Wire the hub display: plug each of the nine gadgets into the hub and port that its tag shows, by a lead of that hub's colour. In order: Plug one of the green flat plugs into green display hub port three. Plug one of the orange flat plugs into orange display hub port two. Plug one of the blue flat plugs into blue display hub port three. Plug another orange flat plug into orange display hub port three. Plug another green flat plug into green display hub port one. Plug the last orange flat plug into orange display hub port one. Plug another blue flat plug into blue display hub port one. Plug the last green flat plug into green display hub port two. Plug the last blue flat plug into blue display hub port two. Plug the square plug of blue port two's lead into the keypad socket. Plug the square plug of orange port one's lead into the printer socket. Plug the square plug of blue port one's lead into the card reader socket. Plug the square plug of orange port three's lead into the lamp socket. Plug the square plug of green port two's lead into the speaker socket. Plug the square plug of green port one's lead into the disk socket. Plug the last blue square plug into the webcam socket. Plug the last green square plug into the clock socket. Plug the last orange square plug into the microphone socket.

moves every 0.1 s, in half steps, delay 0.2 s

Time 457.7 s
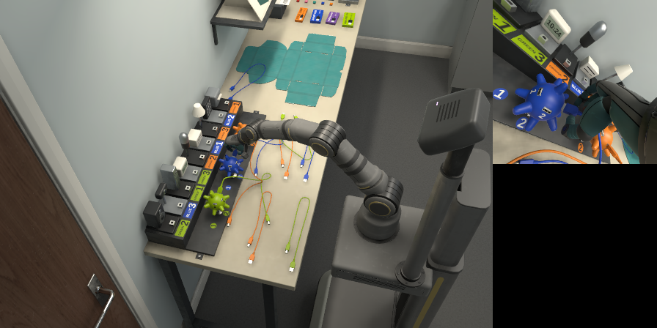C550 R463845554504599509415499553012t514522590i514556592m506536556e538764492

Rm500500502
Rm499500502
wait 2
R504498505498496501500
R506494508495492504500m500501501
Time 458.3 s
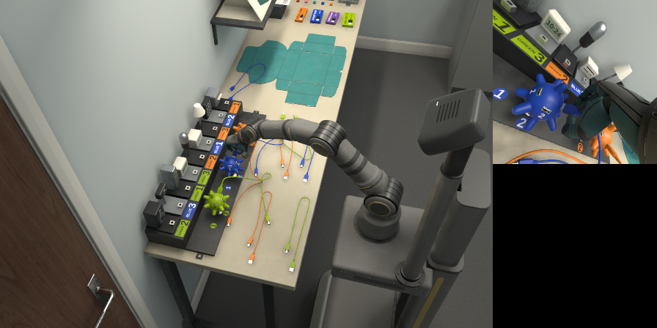C550 R463845554504599509415499553011t514523590i514556591m505536562e538763492

R508490511494488505500
R509488513493488507500
R506490508
Rm501500501
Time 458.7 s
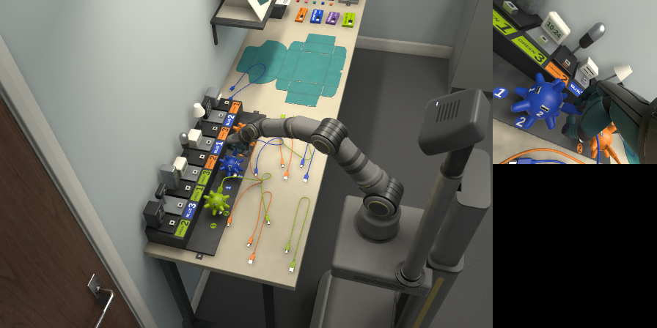C550 R464844555503600508414499551011t514523590i514556591m505537562e540763494

R502496503
Rt501502500i500497500
Rt501504500i501495500m500500499
hold
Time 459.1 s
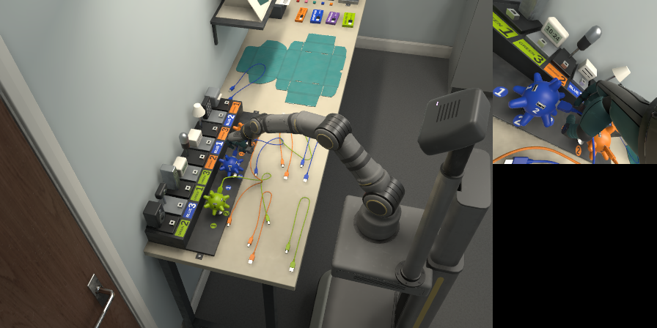C550 R465843556500600506412497547012t514523590i514556591m506537563e542762497

Rt500503500i500495500
Ri500495500
Rt500502500i500495500
Rt500502500i501495500
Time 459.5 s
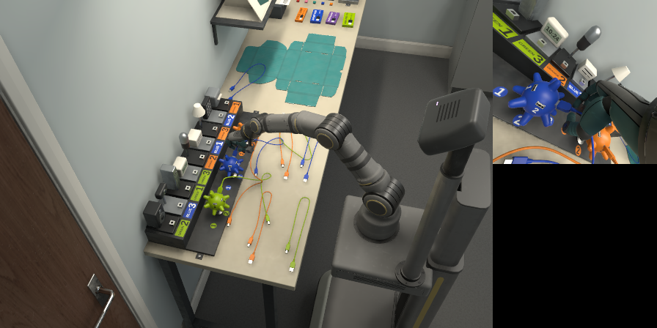C550 R465843556500600506412497547005t515526590i515551592m506537562e543762497

Rt500503501i500500499
Rt500503500i500501499
Rt500504500
Rt500504500
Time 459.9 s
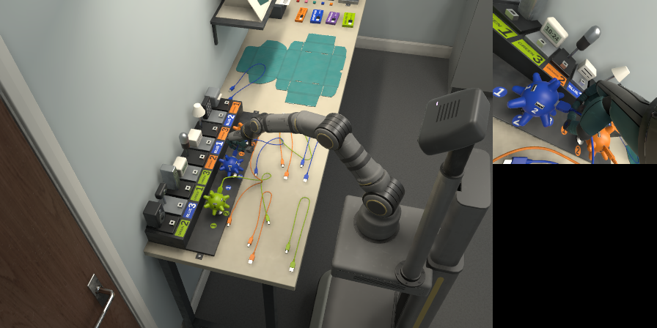C550 R465843556500600506412497547000t515529591i515548592m506537562e542762497

Rt500502499i500498499
Rt501507496i501493497m500500498
Rt502511493i503488494m500500497
Rt502513492i502488493
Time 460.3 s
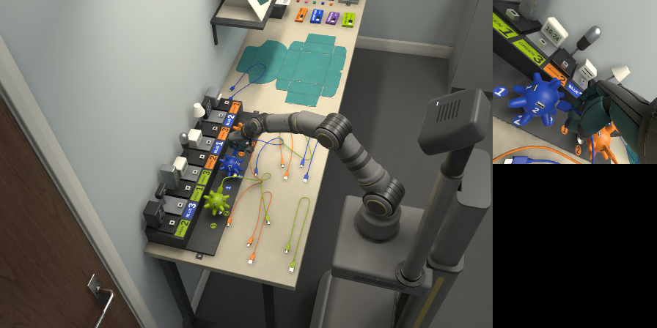C550 R465843556500600506412497547000t514531591i515548591m506537562e543762497

R497500500500498497500t501510494i502490494m500500497
R496502498502498496500t501506497i501494497
R495502494504496495500m500500497
R494504492505496494500t501508496i501492496
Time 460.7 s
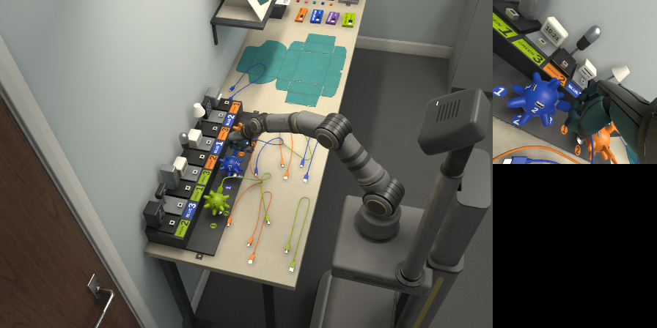C550 R465843556501600506412498547000t515532590i517547591m506537558e542762497

R494504492504496492500t502510495i502490495m500500497
Rt502511494i502489494
R493506490501498494500t502513492i502488492m500500498
R495510489t503514491i503486491m500501498
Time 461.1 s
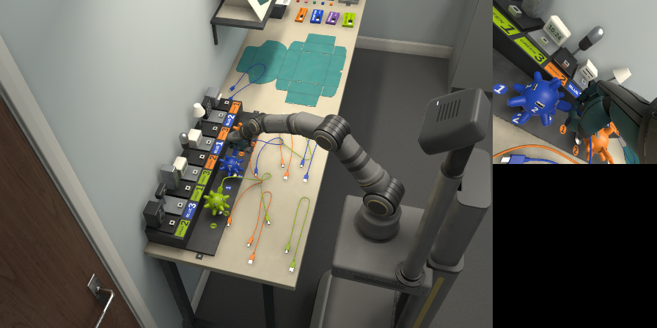C550 R464843556503600509411499546000t515532590i516546591m506537555e541763496

R492512486
R493514483
R491516481t503514491
R491516481
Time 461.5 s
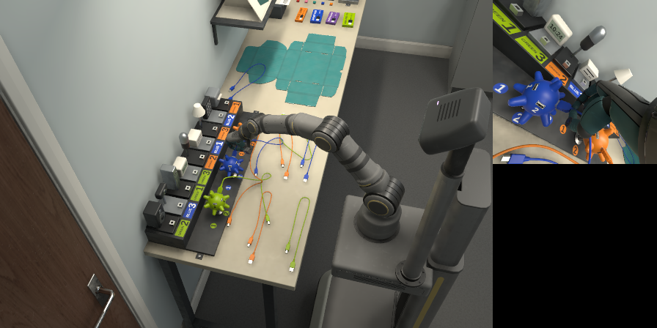C550 R464843556505599509411500546000t514533590i516546591m506538553e540763496

R490518480
R489520478
R488520477
R488522477
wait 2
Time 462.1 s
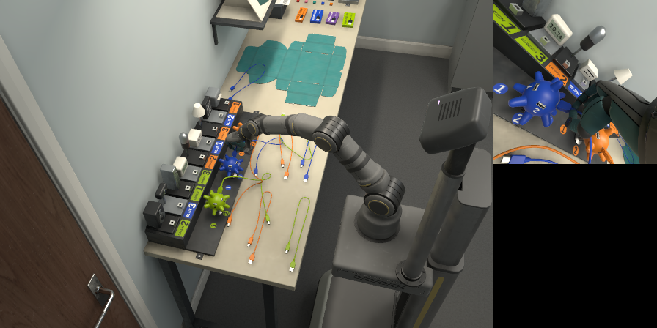C550 R464843556504599510411499546000t514532590i516546591m506538553e540763495

R494514485
R497508492t503514492i503487492
R498506494t502508496i502493496m500499502
Rt500496500i499505500m500498506
Rt500488501i498513501m499500507
Rt499485502i497514501m499501506
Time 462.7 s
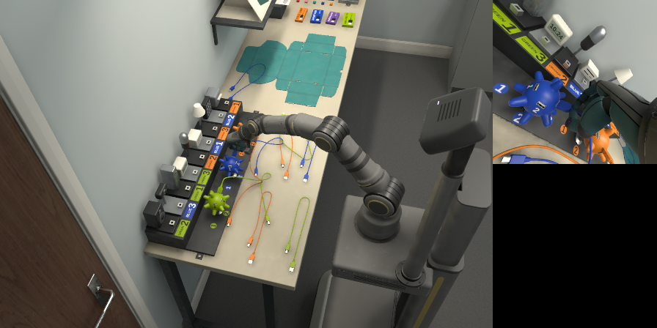C550 R464843556505599509411500546000t514532590i516546591m506538553e540763496

Ri497515502m500500505
Rt500495500i499505501
Ri500500501
R500496500i500498500
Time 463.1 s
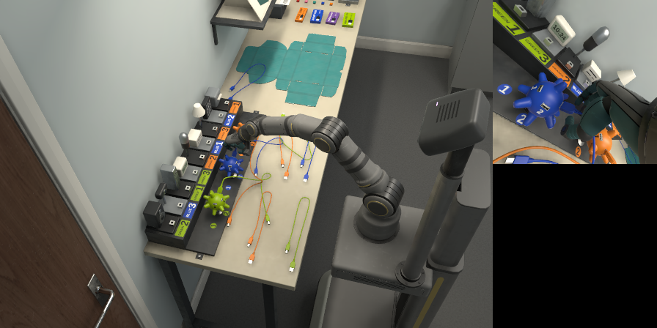C550 R464844554505599509411501545017t514519591i514560591m505537561e540763495

R506474491
R520454480497498502500
R564464476491494504500
R609490480484488505500
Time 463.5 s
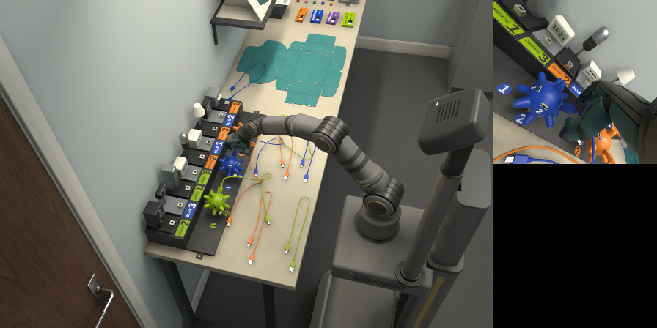C550 R464843554505599509411501545018t514518591i514561592m505536563e540763495

R638516486479484505500
R646524490478482506500
R648530489476480508500t500503499i501496499m500500499e597474528
R646536490477480509500t500502500i500499500
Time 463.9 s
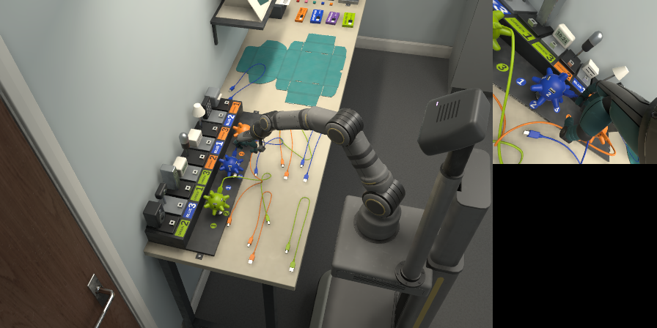C550 R477840551503600503409501541018t514518591i514560592m505536563e552755496

R638546489478482511500t500505499i501496499
R623558489480484510500t500500501i500501500
R589564490t500499500
R553564491491494504500m500500501
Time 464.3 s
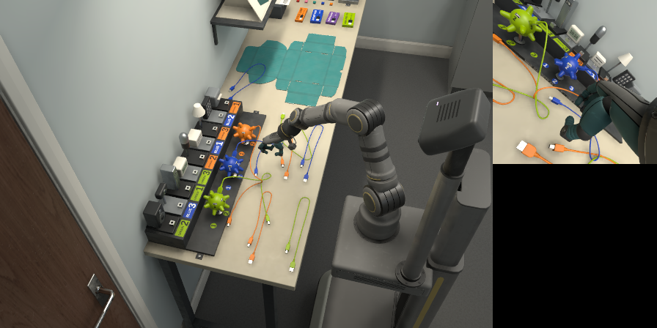C550 R500846549499600491405502531014t514520590i514558591m505536562e567752500

R524552492
R509536496
hold
hold
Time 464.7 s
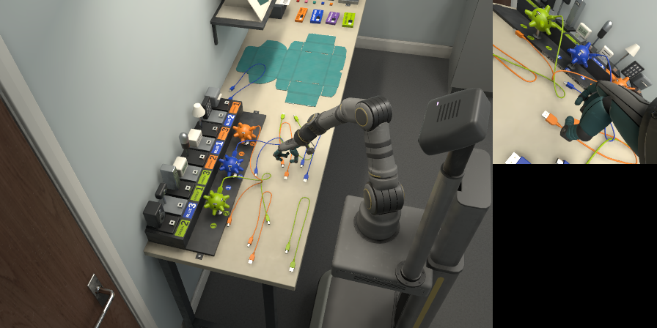C550 R511855547496599484404500527016t514520590i514559591m505536563e572754506

hold
hold
hold
R500486500
R500472500
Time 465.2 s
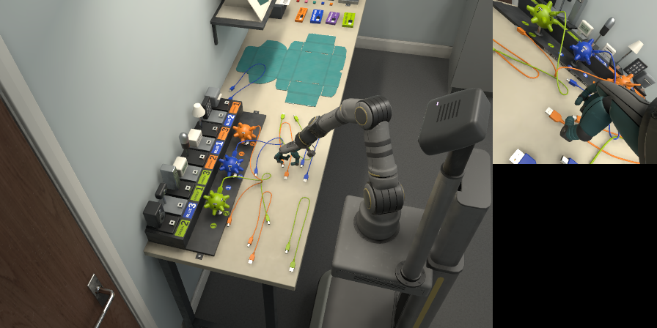C550 R511858547496599484404500527016t514520590i514559591m505536563e572755508

R500460500
R500456500
R498466501
hold
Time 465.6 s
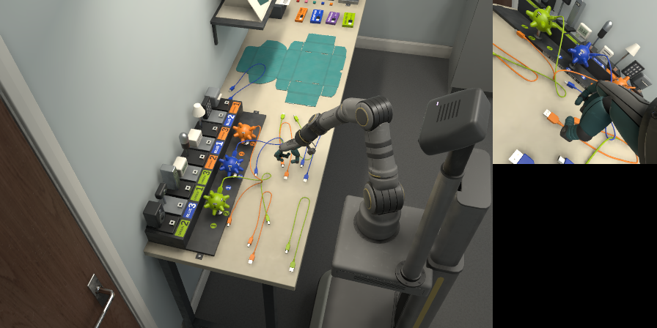C550 R512854547496599484404500527016t514520590i514559591m505536563e572753505

hold
hold
hold
B500499500
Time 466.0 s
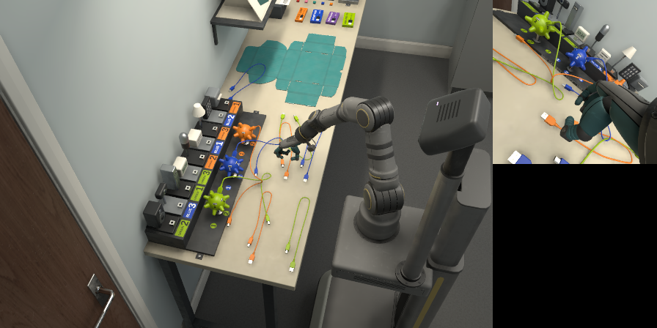C550 R511850547496599484404500527016t514520590i514559591m505536563e572752503

B500490500
R500500500 B500476501
B500464501
B499462501
B499471500
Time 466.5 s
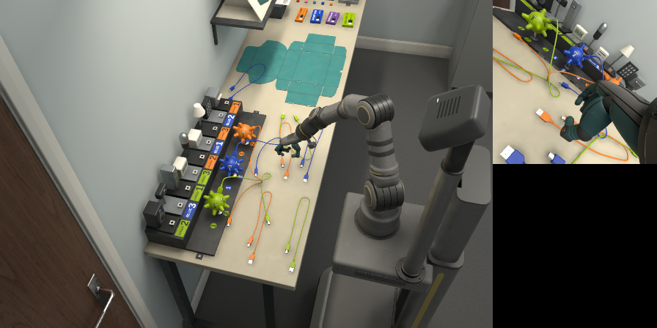C550 R513850552496599484404500526016t514520590i514559591m505536563e573752507

B500486500
hold
hold
hold
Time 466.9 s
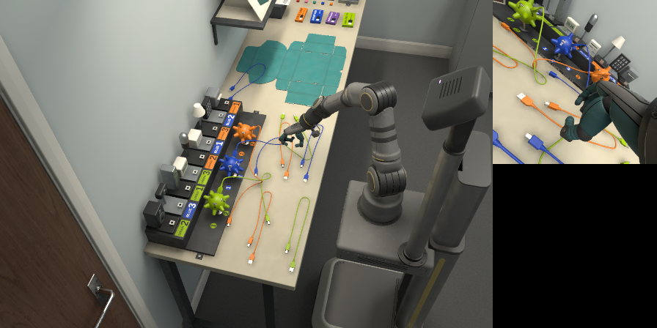C550 R517850563496599484404500526016t514520590i514559591m505536563e577752518

hold
hold
hold
R497500517503484500500t500503500i500497500
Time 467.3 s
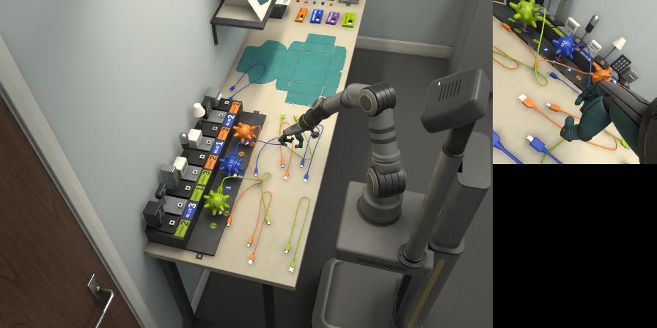C550 R516850562496599484404500526016t514520590i514559591m505536563e577752518

R493500535504464502500t500502500i500498500m500500499
R488500551507438503500t501507498i501494498m500500498
R486500559510420503500t500501500i500499500m499500500
R489506563510408503500t500505499i501495499m500500499
R490512561508404501500t500498501i500501501m500500501
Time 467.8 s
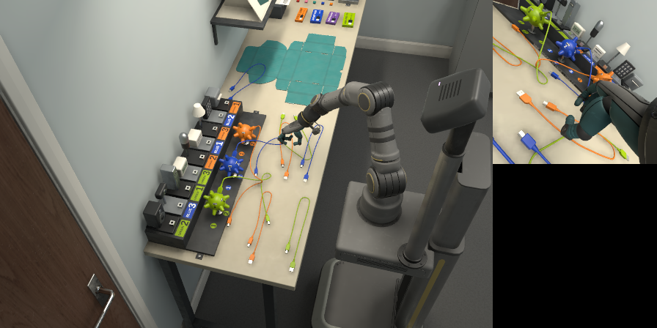C550 R515850566497599485401499512011t514523590i515556591m505536562e576755523

R492526553507410500500t500502500i500497500m500501500
R493536545506420498500t500498501i499502501m500500501
R495546531504442499500
R497550520503462500500
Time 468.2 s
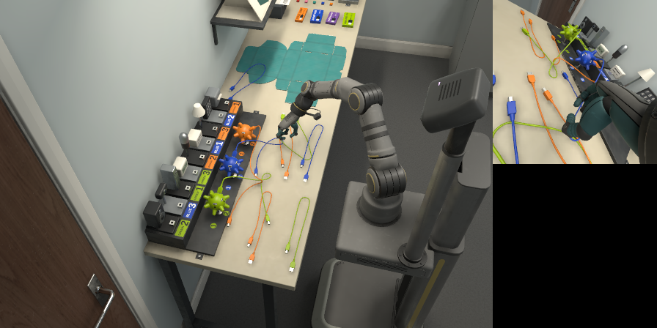C550 R514852575502599490407498462009t514524590i515554591m505536562e571768535

R499542508
R498530504502492499500
hold
hold
